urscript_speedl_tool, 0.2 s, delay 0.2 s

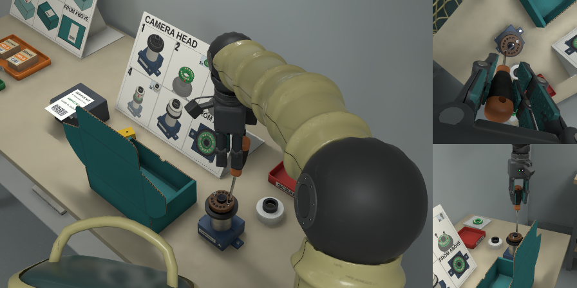R 33 765 758, 1 100 0, 15 -1 99, 31. Camera 1832, 0 70 72, 100 -1 0

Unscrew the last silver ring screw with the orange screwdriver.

speedl(in_tool([-0.003, 0.000, 0.003, -0.01, 0.01, -1.57]), a=5)
rq_move(204)
